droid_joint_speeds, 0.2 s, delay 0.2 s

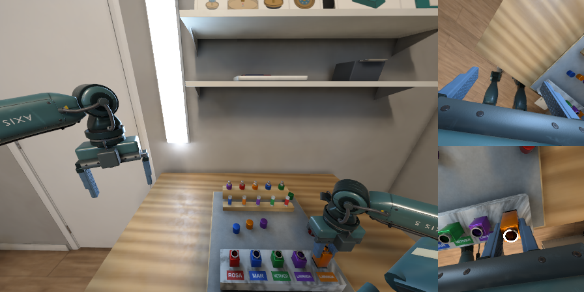R joints 96 113 -107 135 -100 83 -131, 231 -421 97, 0 0 -100, -42 -91 0, 27. L joints 110 19 -91 79 -72 99 -119, 492 62 305, 0 0 -100, 0 -100 0, 110. Torso joints 433. Base. Camera 114 -38 546, 84 -37 -40, -41 -91 0

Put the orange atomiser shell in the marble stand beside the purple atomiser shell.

[-0.09, -0.02, -0.15, -0.02, -0.17, -0.21, 0.04, 0.81, 0.00, 0.00, 0.00, 0.00, 0.00, 0.00, 0.00, 0.00, 0.000, 0.000, 0.000, 0.00]
